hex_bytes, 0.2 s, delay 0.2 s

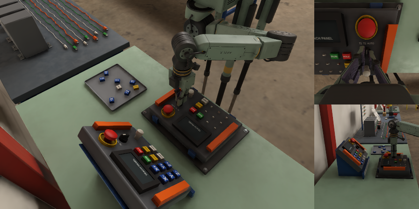R 70 631 545, 0 100 0, -65 0 76, 9. Base. Camera 716, -3 77 63, 100 3 0

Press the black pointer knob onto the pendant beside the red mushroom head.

7FE80085E800800800FFF800800800
